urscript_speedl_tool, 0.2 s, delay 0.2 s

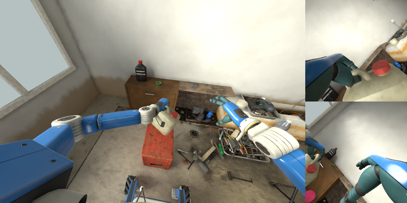R 308 402 339, -12 79 60, -15 -61 77, 96, tips 15 -12 123, 21 106 124, 4 106 125. L 90 529 484, 31 84 45, -48 55 -69, 0, tips 15 -44 123, 21 -57 125, 4 -56 124. Base. Head 9 44. Camera 1098, 0 70 71, 100 0 0

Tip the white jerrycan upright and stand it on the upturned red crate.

speedl(in_tool([0.031, 0.001, 0.043, 0.12, -0.07, 0.19]), a=5) # right
rq_move(24) # right
set_thumb([0.001, 0.050, 0.005]) # right
set_index([0.000, -0.047, 0.005]) # right
set_middle([0.000, -0.050, 0.000]) # right
speedl(in_tool([0.005, 0.035, 0.033, -0.01, 0.05, 0.07]), a=5) # left
rq_move(255) # left
set_thumb([0.000, 0.000, 0.000]) # left
set_index([0.000, 0.000, 0.000]) # left
set_middle([0.000, 0.000, 0.000]) # left
set_base([0.000, 0.000, 0.00])
set_head([0.00, 0.00])
